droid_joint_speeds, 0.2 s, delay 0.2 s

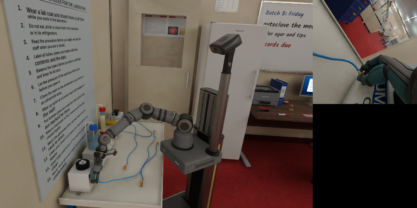R joints -142 -71 -125 69 -22 34 -71, 639 20 57, 20 -5 -98, 48 87 6, 7, tips 16 32 104, 23 50 106, 6 52 106. Torso joints 517. Base. Camera 805 911 813, -47 -81 -34, -87 49 5

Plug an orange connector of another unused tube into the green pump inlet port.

[0.00, 0.02, 0.00, 0.04, -0.01, -0.02, 0.03, 0.89, 0.005, -0.031, 0.005, 0.010, 0.025, 0.005, 0.000, 0.025, 0.005, 0.000, 0.001, -0.001, -0.01]
